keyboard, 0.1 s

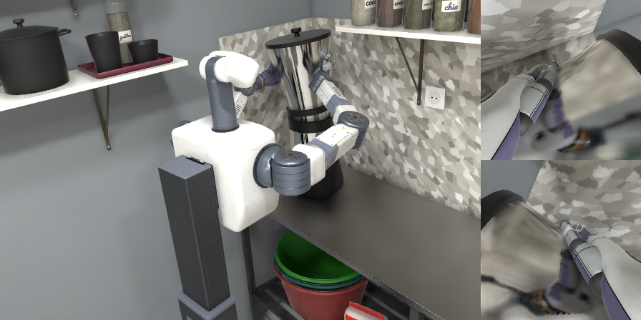R 248 437 1854, -48 -9 87, 87 7 48, 30, tips 56 104 74, 27 144 96, 5 153 102, -18 145 98, -39 122 86. L 162 447 1908, 95 -28 -10, -15 -17 -97, 28, tips 50 -106 74, 27 -144 96, 4 -154 101, -17 -145 98, -39 -122 86. Base. Camera 1014, -4 41 91, 99 11 0

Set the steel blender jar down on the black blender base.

R> d2 f3 s1 j1 z3 L> d3 f2 s1 j1 z6 thumb -1 -1 1
